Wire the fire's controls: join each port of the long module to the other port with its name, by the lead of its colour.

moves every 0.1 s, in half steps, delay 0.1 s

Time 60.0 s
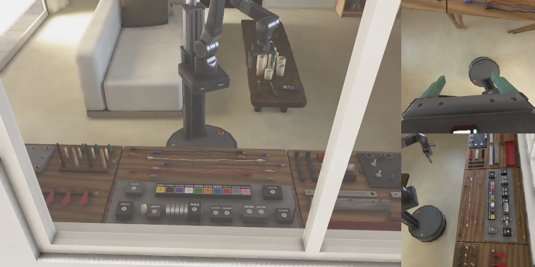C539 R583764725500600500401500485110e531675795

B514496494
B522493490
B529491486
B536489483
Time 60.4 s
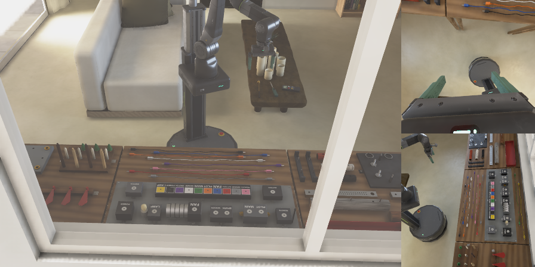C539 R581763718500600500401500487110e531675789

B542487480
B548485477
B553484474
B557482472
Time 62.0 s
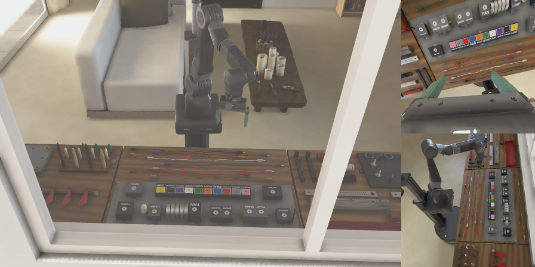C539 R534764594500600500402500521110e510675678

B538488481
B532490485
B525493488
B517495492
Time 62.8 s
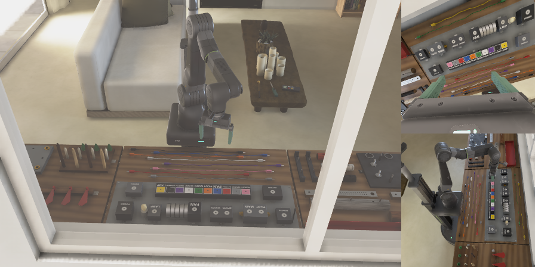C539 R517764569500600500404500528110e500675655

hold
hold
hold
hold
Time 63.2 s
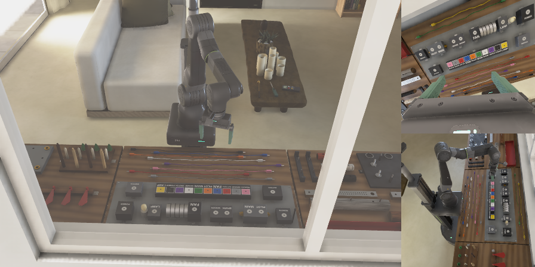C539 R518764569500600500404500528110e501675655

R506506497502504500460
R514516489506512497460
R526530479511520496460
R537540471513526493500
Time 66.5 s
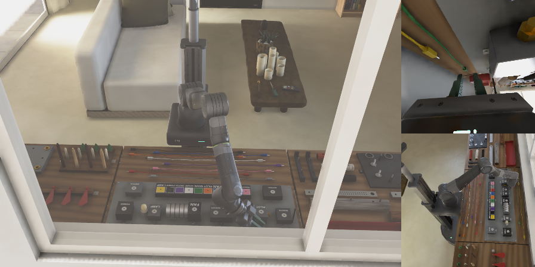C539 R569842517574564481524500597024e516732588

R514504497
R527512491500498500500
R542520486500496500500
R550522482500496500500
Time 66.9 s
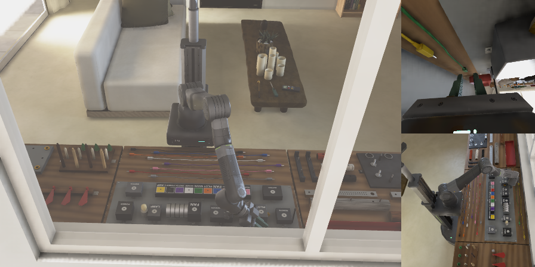C539 R574845516575564482523500597024e518734588

R552524484
R546524483500498500500
R534522485
R519520490
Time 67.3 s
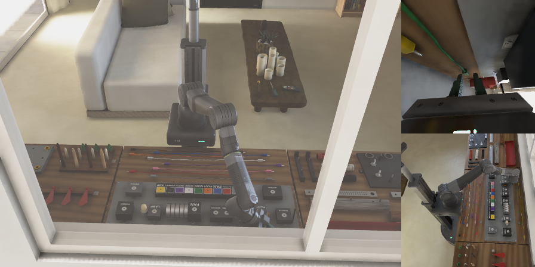C539 R585850512575565485521499598024e525744586

R507518497
R505516503500498500476
R500502502
hold
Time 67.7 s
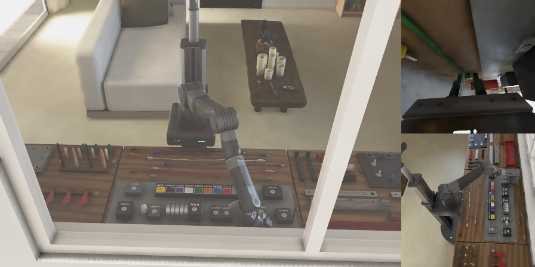C539 R586853510575564484520500598024e526748585

R498502502
hold
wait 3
R500490508500500502500
R498476513501496506500
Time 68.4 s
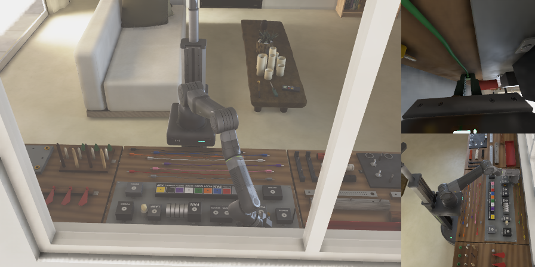C539 R586853510575564485520500598011e526749585

R497460517500490512500
R496452521501484516500
R498452521502478522500
R497456519503476526500
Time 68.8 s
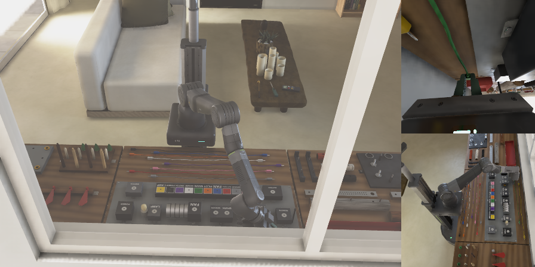C539 R586846514571570490513501599011e528742588

R497460519501476526500
R494460520501476526500
R494462520499476527500
R493460518497474527500
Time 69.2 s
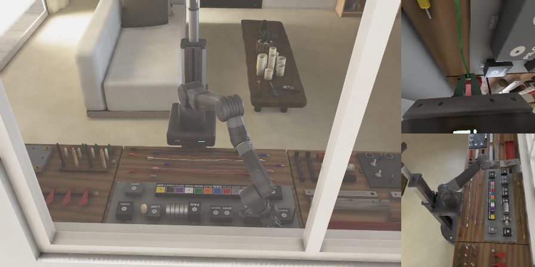C539 R586838518556583503495500600011e532737592

R491460518497474527500
R492462520495476525500
R490462520493476526500
R490462520493474526500
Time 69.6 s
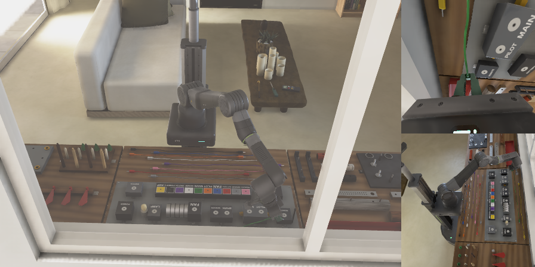C539 R584830521537592509476500597011e536733596

R485464519490476524500
R485464519490476524500
R484464521488476525500
R482468522488474525500
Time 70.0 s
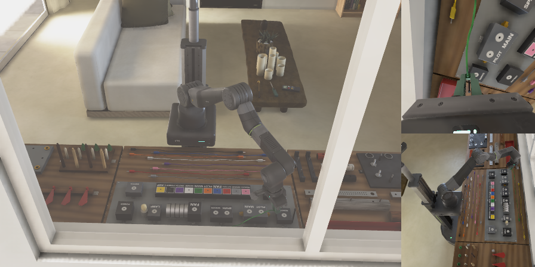C539 R581822525517598507458501591011e540728601

R477468521486474523500
R475468521486476521500
R474470521486476521500
R471474520484476521500
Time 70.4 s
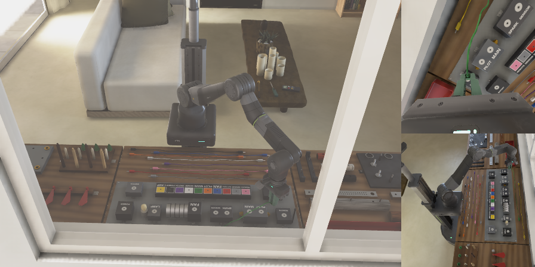C539 R577815529499600499441500581011e542720608

R467480519482476522500
R465482519481474520500
R465486519481474518500
R463490519479476516500
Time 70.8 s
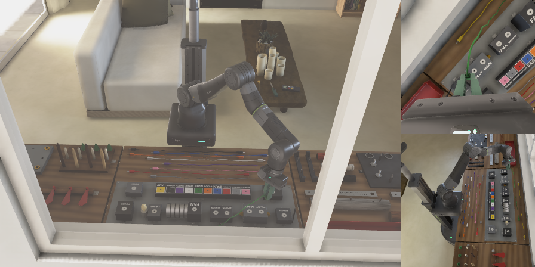C539 R571811533485598484427500568011e542711616

R463498519479476516500
R463506519479476516500
R466516515476476515500
R472524513476476513500
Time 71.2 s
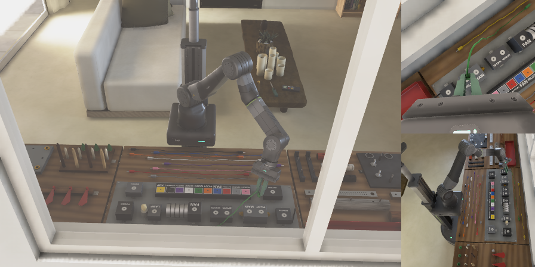C539 R563810537478591465415500553011e539704622

R478530512476476511500
R481536510478476510500
R487548507481480508500
R491556506485484505500
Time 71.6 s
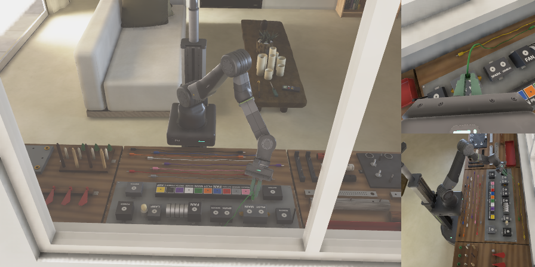C539 R558817539478581446407500537011e538702623

R493550505
R495536505
R496516503
R498502500
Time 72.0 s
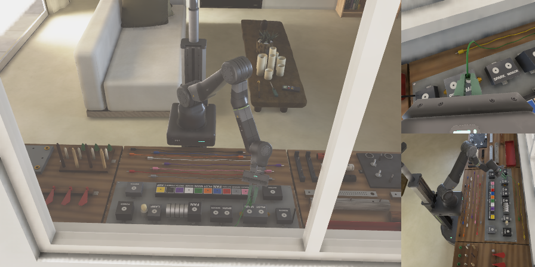C539 R557828540481577439405500530011e539708617

hold
hold
R498498502498498500500
hold
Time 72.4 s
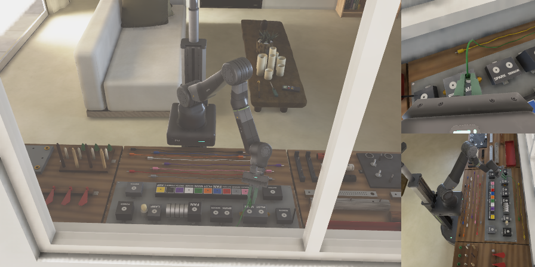C539 R556829540481577439405500530011e539708617

R498504500
R498516500
R498524500
R498524500
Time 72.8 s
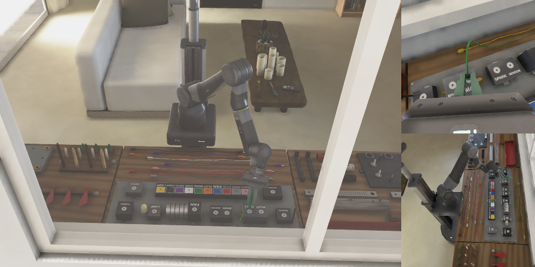C539 R556831540481577439404500529011e540709616

R498520500
R498514502
R498514502
hold
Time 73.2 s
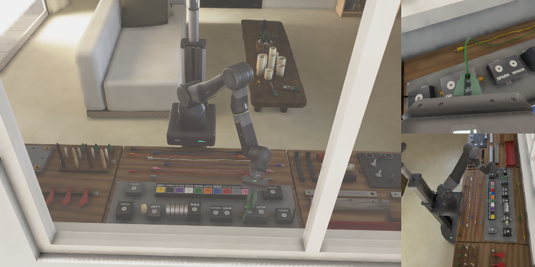C539 R556834539481576438404500529011e540712614

hold
R498516500
R495526497504500499500
R495536495506500497500
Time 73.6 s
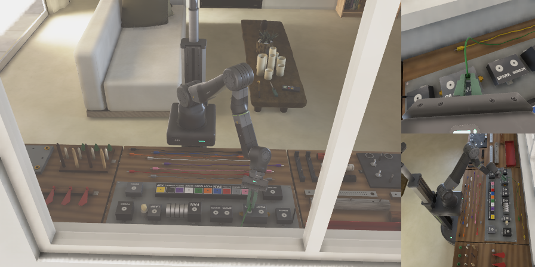C539 R556835539481576438404500530011e541713613

R495542493
R497536493506500499500
hold
hold
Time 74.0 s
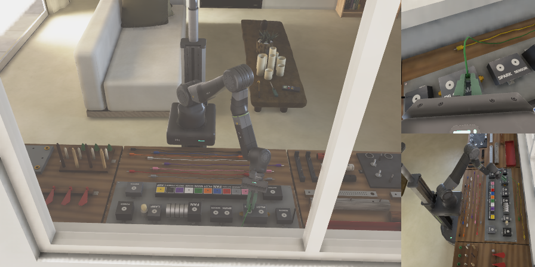C539 R556837539481576438405500530011e541715612

R498516498504498499500
R498498502
R498494502502500500500
hold
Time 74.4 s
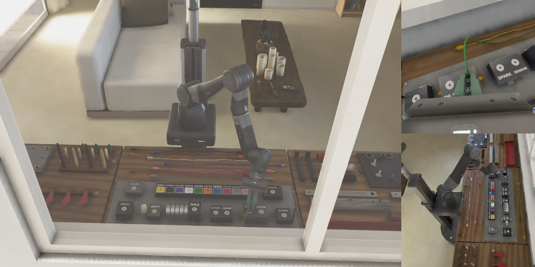C539 R556837539481576438404500529011e541714612

hold
R498494502500500500510
R498494502500500500508
hold
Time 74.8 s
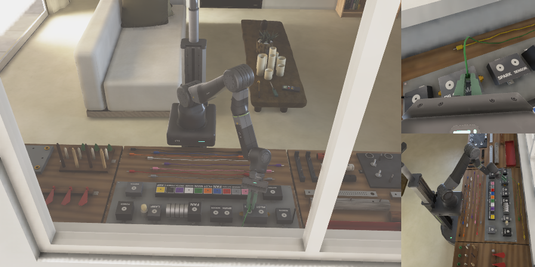C539 R556837539481576439405500530011e541714613

hold
hold
hold
hold
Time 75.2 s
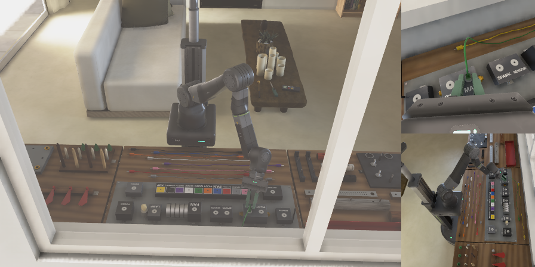C539 R556836539481576439405500530019e541713613

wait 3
R496498503
hold
hold
R498498502
hold
R499496504500500500503
R502484512
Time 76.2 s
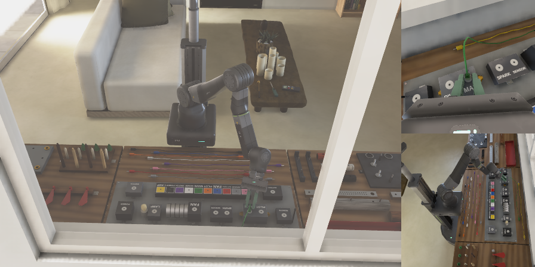C539 R556836540480576439405500530019e541713613

R504468522500500498505
R508444531502498498500
R509426535504494499500
R506422529508486499500
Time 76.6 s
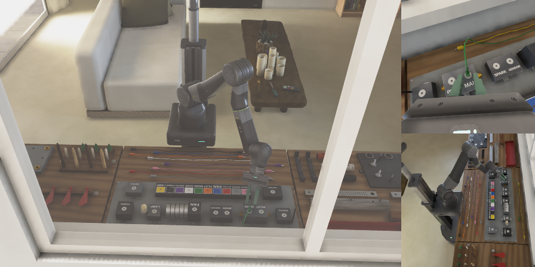C539 R558829543482577439404500529024e540707618

R500428520516478497500
R485438509520474496500
R474450501520470498500
R460464495520470500500
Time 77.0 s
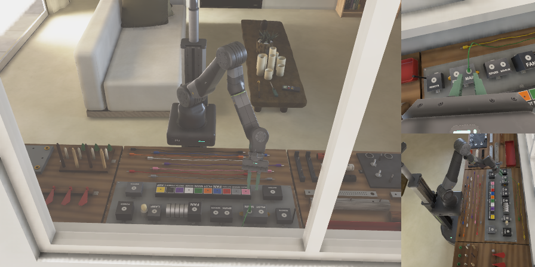C539 R557814548492583445401500515024e532695629

R450474493522470500500
R444484492523468502500
R440490493523468502500
R440494495521470504500
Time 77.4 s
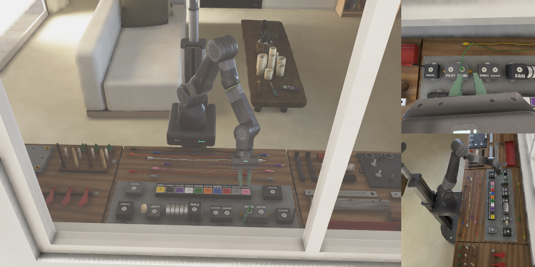C539 R547808546503591458400499491024e523690631

R440496495522468506500
R442498495522468506500
R440500493522468506500
R440502493520468508500
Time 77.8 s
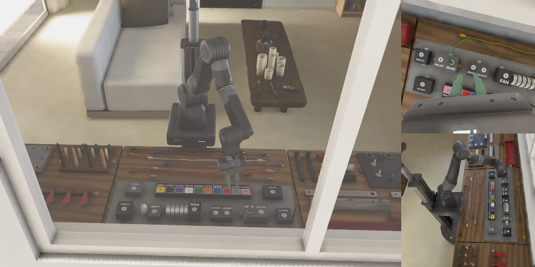C539 R535807544508597475405500468024e515689627

R440502493518470511500
R440502493519470513500
R440504493519470513500
R439504491517470513500
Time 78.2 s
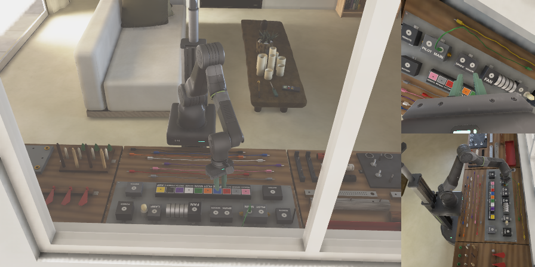C539 R521808542505600492415500447024e511693620

R439506491517470513500
R442506493515470515500
R442508493516470517500
R442508493514470518500
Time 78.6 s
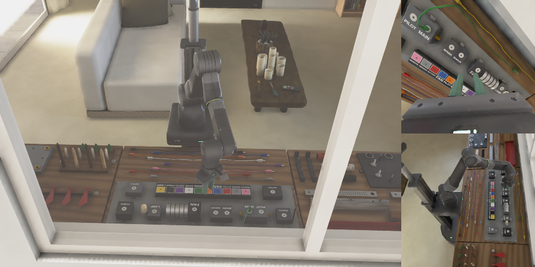C539 R508809539495600504430500428024e508698613

R441510491512470518500
R443514490512468518500
R443516488512468518500
R443518488510470519500
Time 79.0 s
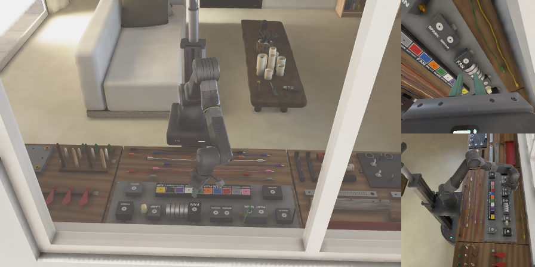C539 R496812537480597511449500414024e507703607

R445518488508470521500
R449522487506470521500
R451526487504470522500
R453530487504470522500
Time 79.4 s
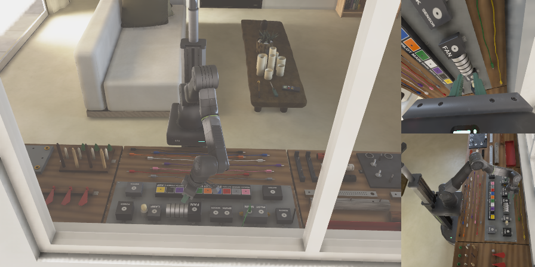C539 R484816534463592511470500404024e506708602

R454534484504470522500
R458538484502470522500
R464542482500468522500
R470544481498468521500
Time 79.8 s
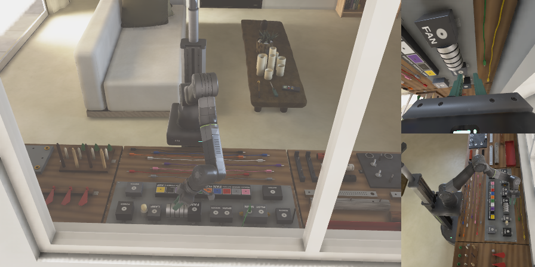C539 R474824530446584504493500400024e506714597

R474548482498470521500
R480552481497472519500
R486554482497476517500
R491544485496484513500
